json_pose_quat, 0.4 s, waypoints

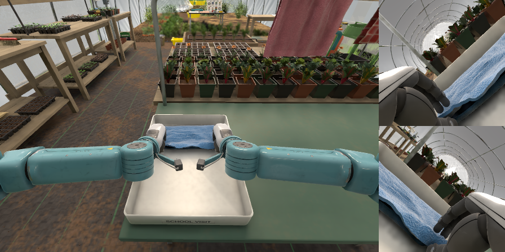R 601 -97 39, 42 0 -91, 91 0 42, 21, tips 15 29 124, 21 65 126, 5 65 125. L 599 96 40, 42 0 -91, -91 -1 -42, 21, tips 15 -29 125, 21 -65 125, 5 -64 126. Base. Head 0 40. Camera 205 0 452, 77 0 -64, 0 -100 0
{"right": {"position": [0.601, -0.097, 0.039], "rotation": [0.150, 0.692, 0.690, 0.150], "gripper": 0.021, "thumb": [0.015, 0.029, 0.124], "index": [0.021, 0.065, 0.126], "middle": [0.005, 0.065, 0.125]}, "left": {"position": [0.599, 0.096, 0.040], "rotation": [0.151, -0.693, 0.688, -0.153], "gripper": 0.021, "thumb": [0.015, -0.029, 0.125], "index": [0.021, -0.065, 0.125], "middle": [0.005, -0.064, 0.126]}, "base": [0.000, 0.000, 0.000], "head": [0.000, 0.699]}

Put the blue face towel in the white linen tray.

{"right": {"position": [0.579, -0.096, 0.076], "rotation": [0.069, 0.703, 0.704, 0.069], "gripper": 0.027, "thumb": [0.015, 0.027, 0.124], "index": [0.021, 0.068, 0.125], "middle": [0.004, 0.068, 0.125]}, "left": {"position": [0.577, 0.096, 0.076], "rotation": [0.065, -0.706, 0.702, -0.068], "gripper": 0.027, "thumb": [0.015, -0.026, 0.125], "index": [0.021, -0.068, 0.125], "middle": [0.004, -0.068, 0.126]}}
